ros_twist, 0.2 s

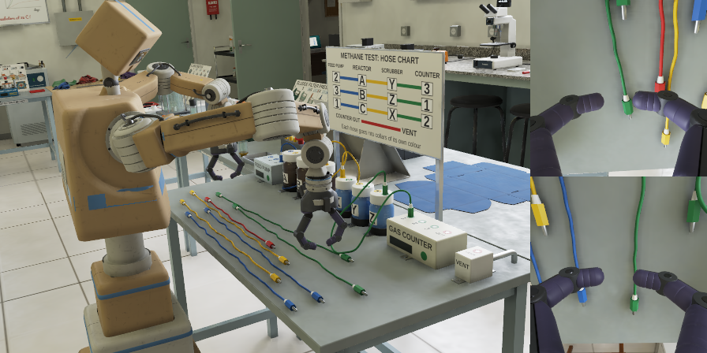R 414 -332 77, 0 0 -100, 100 0 0, 26, tips 0 -22 130, 0 21 130. L 410 355 76, 0 0 -100, -100 -1 0, 26, tips 0 22 130, 0 -21 131. Base. Camera -159 -1468 629, 35 89 -28, 92 -38 -7

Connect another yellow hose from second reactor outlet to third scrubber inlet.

right_twist: {linear: {x: -0.005, y: 0.010, z: 0.006}, angular: {x: 0.00, y: 0.00, z: 0.00}}
right_gripper: {position: 0.026}
right_thumb: {thumb_x: 0.000, thumb_y: 0.000, thumb_z: 0.000}
right_index: {index_x: 0.000, index_y: 0.000, index_z: 0.000}
left_twist: {linear: {x: -0.005, y: 0.010, z: -0.002}, angular: {x: 0.00, y: 0.00, z: 0.00}}
left_gripper: {position: 0.026}
left_thumb: {thumb_x: 0.000, thumb_y: 0.000, thumb_z: 0.000}
left_index: {index_x: 0.000, index_y: 0.000, index_z: 0.000}
cmd_vel: {linear: {x: -0.119, y: 0.225}, angular: {z: 0.12}}
